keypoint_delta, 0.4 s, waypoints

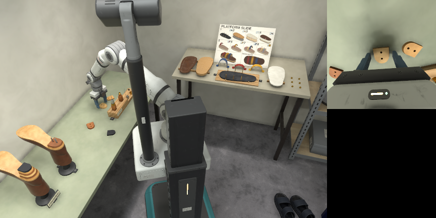R -477 1014 1248, -1 100 0, 52 0 85, 63. Base. Camera 1037, -4 66 75, 100 5 0

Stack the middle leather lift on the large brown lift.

R500509499503500504497500497 B500500500
